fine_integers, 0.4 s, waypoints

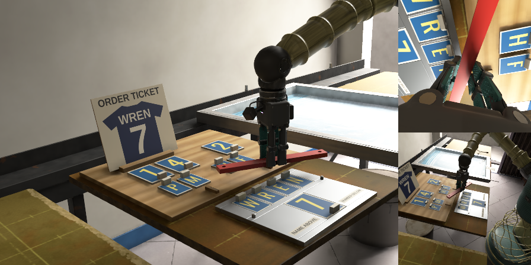R 652 -235 65, 1 -1 -100, 60 -80 1, 27. Base. Camera 412 830 471, 36 -88 -30, -93 -36 -5
65155,-23499,6532,29663,9914,19,2733,0,0,0

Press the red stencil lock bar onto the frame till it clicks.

59959,-14929,6358,27197,15724,-92,0,13,1,2
